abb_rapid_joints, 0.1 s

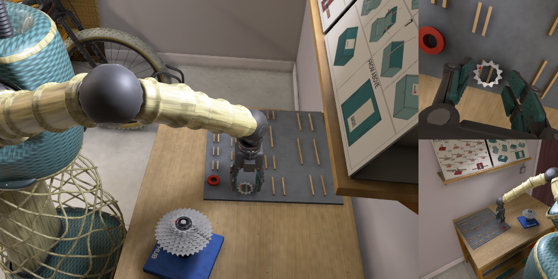R joints 125 20 38 101 123 52 136, 753 -85 46, 1 0 -100, 99 13 1, 60. Torso joints 612. Camera 766 -997 1044, -10 73 -67, 99 15 1
MoveAbsJ [124.8,20.0,37.9,100.6,122.7,51.7,136.2], vmax, fine, tool0;
g_MoveTo 60.2;
Set_torso [611.7];

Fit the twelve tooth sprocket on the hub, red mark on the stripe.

MoveAbsJ [124.6,20.0,37.7,100.8,122.4,51.3,136.4], vmax, fine, tool0;
